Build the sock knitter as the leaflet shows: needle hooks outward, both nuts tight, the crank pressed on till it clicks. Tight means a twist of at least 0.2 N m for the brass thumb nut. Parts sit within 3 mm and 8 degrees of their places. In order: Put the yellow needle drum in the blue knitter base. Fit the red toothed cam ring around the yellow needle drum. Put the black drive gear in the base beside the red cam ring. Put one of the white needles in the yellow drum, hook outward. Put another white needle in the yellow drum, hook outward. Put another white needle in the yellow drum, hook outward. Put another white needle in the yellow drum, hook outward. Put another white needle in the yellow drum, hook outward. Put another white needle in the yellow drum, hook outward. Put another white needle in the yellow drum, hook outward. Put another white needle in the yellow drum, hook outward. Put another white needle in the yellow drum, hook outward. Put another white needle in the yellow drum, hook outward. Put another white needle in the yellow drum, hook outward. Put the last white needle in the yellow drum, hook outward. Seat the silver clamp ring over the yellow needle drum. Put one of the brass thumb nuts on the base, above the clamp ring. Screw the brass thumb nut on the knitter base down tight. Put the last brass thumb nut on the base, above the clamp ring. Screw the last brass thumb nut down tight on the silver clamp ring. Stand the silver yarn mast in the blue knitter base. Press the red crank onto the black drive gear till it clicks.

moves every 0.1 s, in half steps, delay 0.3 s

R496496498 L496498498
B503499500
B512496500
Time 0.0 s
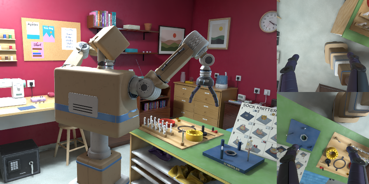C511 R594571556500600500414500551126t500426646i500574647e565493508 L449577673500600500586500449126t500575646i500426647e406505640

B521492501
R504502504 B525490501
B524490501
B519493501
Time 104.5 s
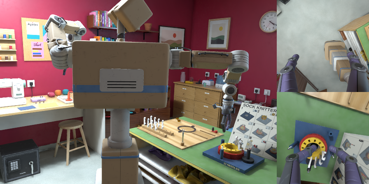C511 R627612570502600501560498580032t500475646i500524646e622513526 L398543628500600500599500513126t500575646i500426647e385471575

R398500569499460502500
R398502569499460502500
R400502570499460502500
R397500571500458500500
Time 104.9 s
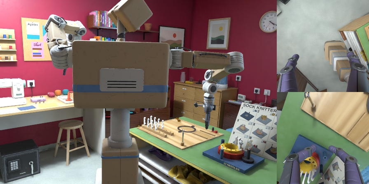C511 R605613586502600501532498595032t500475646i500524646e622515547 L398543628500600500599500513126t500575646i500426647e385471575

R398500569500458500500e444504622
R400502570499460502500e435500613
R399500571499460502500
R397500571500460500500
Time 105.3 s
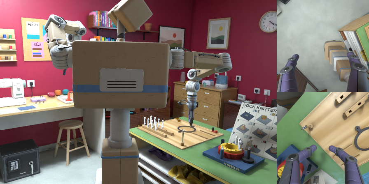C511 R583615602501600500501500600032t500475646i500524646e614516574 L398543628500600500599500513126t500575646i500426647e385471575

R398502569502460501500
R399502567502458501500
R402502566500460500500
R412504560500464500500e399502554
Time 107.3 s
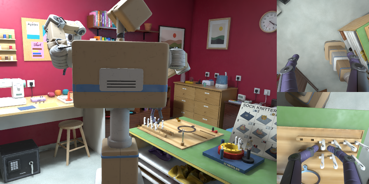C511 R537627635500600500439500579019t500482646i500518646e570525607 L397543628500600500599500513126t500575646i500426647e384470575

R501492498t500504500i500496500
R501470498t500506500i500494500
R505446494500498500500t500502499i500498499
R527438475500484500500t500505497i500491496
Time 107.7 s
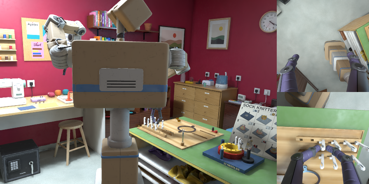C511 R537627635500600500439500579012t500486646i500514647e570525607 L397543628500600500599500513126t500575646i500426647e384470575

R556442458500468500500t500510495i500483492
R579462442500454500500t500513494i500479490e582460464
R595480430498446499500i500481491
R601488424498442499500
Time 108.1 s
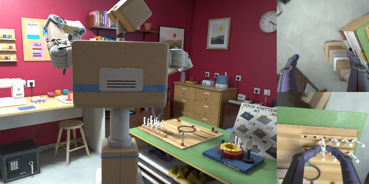C511 R541616632500600501433499574009t500487646i500513647e581517604 L397543628500600500599500512126t500575646i500426647e384470575

R600490426498442499500
R596490429498442499500
R598490425498442499500
R597490427498442499500
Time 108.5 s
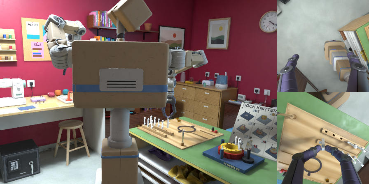C511 R561612618500600501409499541008t500488646i500512646e601512590 L398543628500600500599500513126t500575646i500426647e384471575

R599490428499442497500
R597490427499442497500
R595490426499442497500
R595490428499442497500
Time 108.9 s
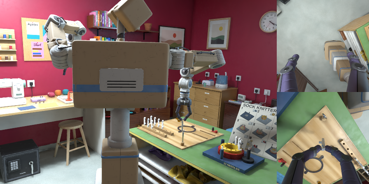C511 R583611602499600501400499499008t500488646i500512646e618512566 L398543628500600500599500513126t500575646i500426647e385471575

R597490427499442497500e512508388
R598490425499440497500e503490402
R597488427499442497500
R596488429499442497500
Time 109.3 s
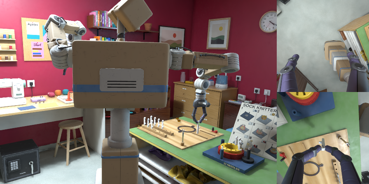C511 R605609586500600500410500456008t500488646i500512646e623516538 L398543628500600500599500513126t500575646i500426647e385471575

R596490429501442498500
R588494436501448498500
R573500444499454497500
R549514462499468497500
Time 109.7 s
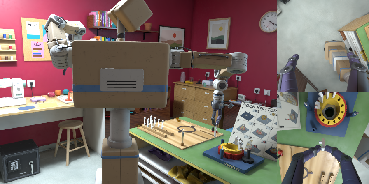C511 R627607570500600500437500422007t500488646i500512646e621513521 L398543628500600500599500513126t500575646i500426647e385471575

R526526479499484497500
R508518493501494498500
R499504497
hold
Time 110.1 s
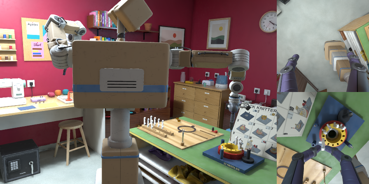C511 R641609560500600500461500408007t500488646i500512646e621511520 L398543628500600500599500513126t500575646i500426647e385471575

hold
hold
hold
R497496501
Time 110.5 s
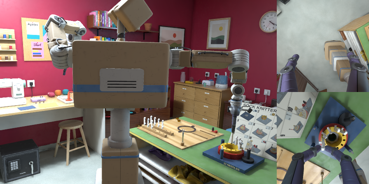C511 R641611560500600500463500407007t500488646i500512646e621511519 L398543628500600500599500513126t500575646i500426647e385471575

R496496500
hold
hold
hold
R498498499
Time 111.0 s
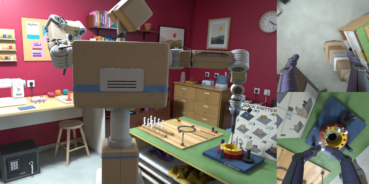C511 R641611560500600500463500407007t500488646i500512646e621511520 L398543628500600500599500513126t500575646i500426647e385471575

R496498498497500501500
R496500498
hold
R497500496
R497502496500500500500
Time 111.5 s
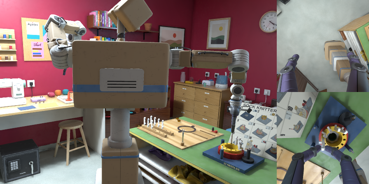C511 R641611560500600499463499407007t500488646i500512646e621511521 L398543628500600500599500513126t500575646i500426647e385471575

R498502499
R498502499e503510504
R499504497
R499506497
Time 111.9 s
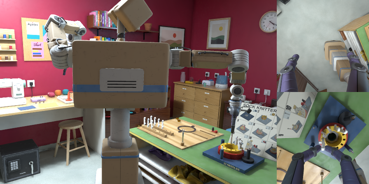C511 R641612560500600499463499407007t500488646i500512646e621511521 L398543628500600500599500513126t500575646i500426647e385471575

R498508499
R498508499
R499506497
R497506496
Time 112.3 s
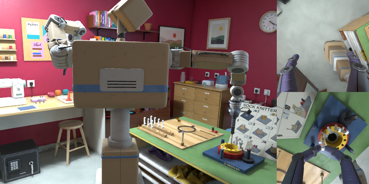C511 R641614560500600499463499407007t500488646i500512646e621513522 L398543628500600500599500513126t500575646i500426647e385471575

R497508496
R499508497
R499508497
R498506499
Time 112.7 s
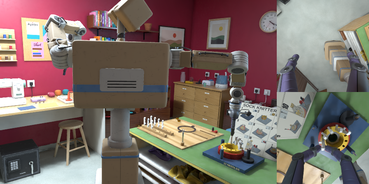C511 R641617560500600499463499407007t500488646i500512646e622513523 L398543628500600500599500513126t500575646i500426647e385471575

R496506498
R498508499
R499508497
R499504497
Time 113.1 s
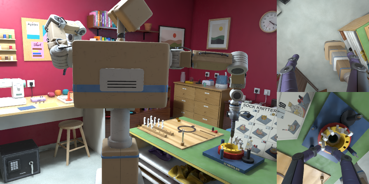C511 R641619560500600499463499407007t500488646i500512646e622514524 L398543628500600500599500513126t500575646i500426647e385471575

hold
hold
Rt500508497i500489496
Rt500501499i500498499
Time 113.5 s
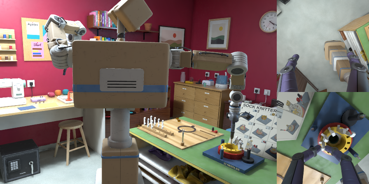C511 R641621560500600499463499407007t500488646i500512646e622514525 L398543628500600500599500513126t500575646i500426647e385471575

Rt500498500i500502500
Rt500496500i500503500
Rt500492500i500508500
Rt500489500i500511500
Rt500492500i500509500
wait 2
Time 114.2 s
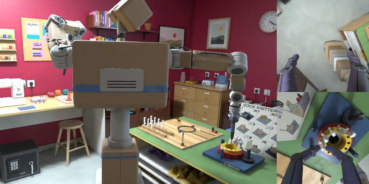C511 R641621560500600499463499407015t500483646i500515646e622515525 L398543628500600500599500513126t500575646i500426647e385471575

hold
R496488498
R496460498
R483446512500494500500
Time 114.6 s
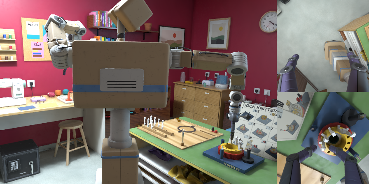C511 R641621560500600499463499407032t500476646i500524646e622515525 L398543628500600500599500513126t500575646i500426647e385471575

R451458543500484500500e502498510
R422480569500476500500
R410494581500472500500
R404500585499470502500
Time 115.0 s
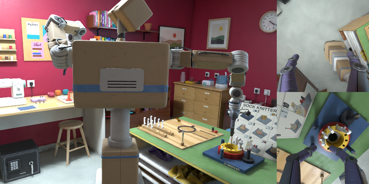C511 R638614563500600499466499406032t500475646i500524646e622513523 L398543628500600500599500513126t500575646i500426647e385471575

R407502584499470502500
R407502584502470501500
R406500581502470501500
R406500581502470501500
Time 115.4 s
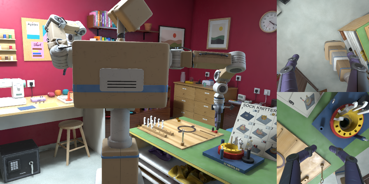C511 R621613579500600499484499401032t500475646i500524646e623513535 L398543628500600500599500513126t500575646i500426647e385471575

R403502587500468500500
R407502584500470500500e452506619
R407502584502470501500e441504614
R407500584502470501500e431506607
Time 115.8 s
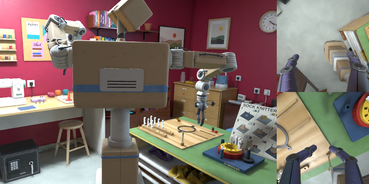C511 R598614600500600499510499401032t500475646i500524646e618516564 L398543628500600500599500513126t500575646i500426647e385471575

R405500583502470501500e425506597
R404502585502470501500e414508592
R405502583502470501500e404508585
R408502580502470501500
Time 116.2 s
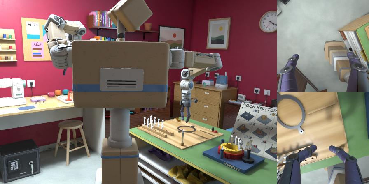C511 R578615619500600499533499405032t500475646i500524646e604517587 L398543628500600500599500512126t500575646i500426647e384471575

R414504574502472501500
R429510559503478499500
R458522537503486499500
R481526516
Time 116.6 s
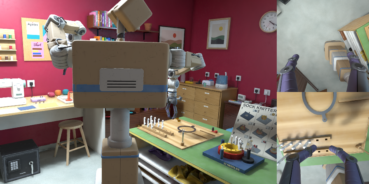C511 R558617638500600499553499415032t500475646i500524646e583518603 L398543628500600500599500512126t500575646i500426647e384470575

R495514502502498501500
hold
hold
hold
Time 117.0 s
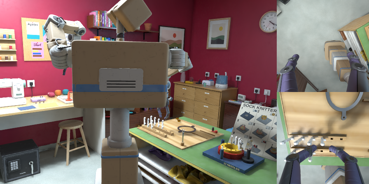C511 R549621645500600499560499420032t500475646i500524646e574522606 L397543628500600500599500512126t500575646i500426647e384470575

hold
hold
R503496495
hold
hold
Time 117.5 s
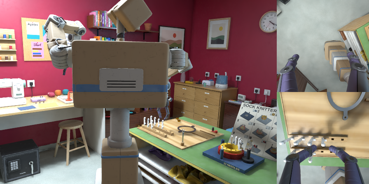C511 R549622645500600500561500421032t500475646i500524646e574522606 L397543628500600500599500513126t500575646i500426647e384470575

hold
R499508497501502498500t500504500i500496500
R501518498
R502522496t500504500i500496500
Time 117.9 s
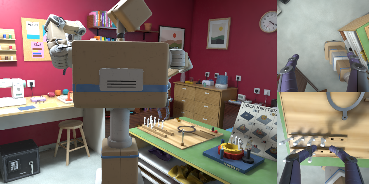C511 R550622645500600500561500421032t500475646i500524646e574522606 L397543628500600500599500513126t500575646i500426647e384470575

R500522496t500504500i500496500
R499512497t500504500i500496500
Rt500504500i500496500
Rt500504500i500496500
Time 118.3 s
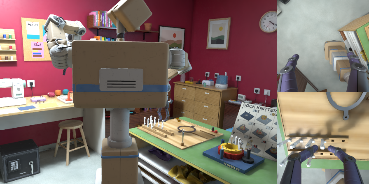C511 R550627645501600500560500420023t500480646i500520646e572525606 L397543628500600500599500513126t500575646i500426647e384470575

Rt500504500i500496500
Rt500504500i500496500
R500492496t500504500i500496500
R500468496t500504500i500496500
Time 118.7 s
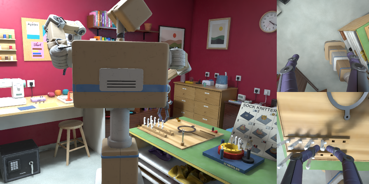C511 R550627645501600500560500420015t500485646i500516646e572525606 L397543628500600500599500513126t500575646i500426647e384470575

R506444492500506500500t500503499i500494498
R528438469500534500500t500508496i500487494
R554444444499566502500t500512494i500481491
R575460423499590502500
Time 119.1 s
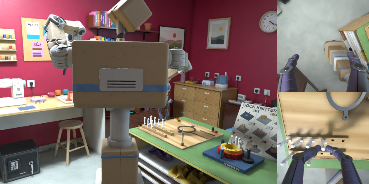C511 R550623645501600500560500420010t500488646i500514647e573524606 L397543628500600500599500513126t500575646i500426647e384470575

R584480414497602501500t500512495i500482492
R588490409497610501500e589496425
R588490409498610499500
R587488411498608499500
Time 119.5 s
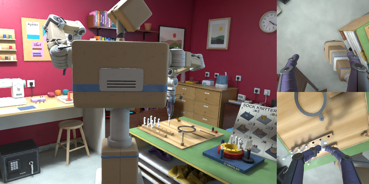C511 R565613630500600501500501400008t500488645i500513646e597518594 L398543628500600500599500513126t500575646i500426647e384470575

R589490407499612502500
R587490411499610502500
R588488409497610501500
R588488409498612499500
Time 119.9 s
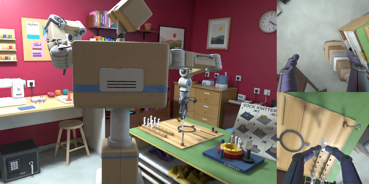C511 R585611611500600501426501433008t500489645i500513646e614517573 L398543628500600500599500513126t500575646i500426647e385471575

R584488412500608500500
R585490410500608500500
R587490411500608500500e506486401
R586488413500606500500e497492405
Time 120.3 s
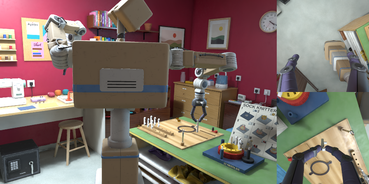C511 R605609591500600500401500511008t500489645i500513646e622513548 L398543628500600500599500513126t500575646i500426647e385471575

R584488414499606502500e492492414
R580492416500602500500e487492430
R570500427498590499500e491500445
R546514451498558499500
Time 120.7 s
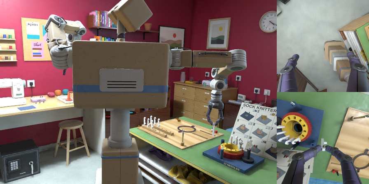C511 R621607575500600500432500574008t500489645i500513646e623511530 L398543628500600500599500513126t500575646i500426647e385471575

R521524475499528497500
R508518488499510497500
hold
hold
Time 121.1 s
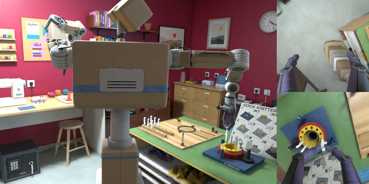C511 R635611561500600500484500599008t500489645i500513646e620511518 L398543628500600500599500512126t500575646i500426647e385471575

hold
R499496497502500501500
hold
R496498498502500501500
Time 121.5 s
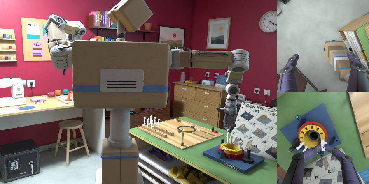C511 R635611561501600499485501599008t500489645i500513646e621511519 L398543628500600500599500513126t500575646i500426647e385471575

R496498498504500502500
R496498498504502502500
hold
R498500499502500501500
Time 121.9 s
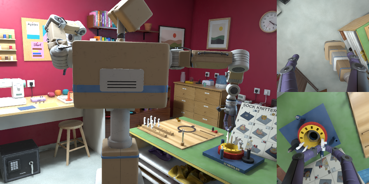C511 R635612561499600501485499599008t500489645i500513646e620511518 L398543628500600500599500513126t500575646i500426647e385471575

R498502499
R499502497
R497502496
R497504496
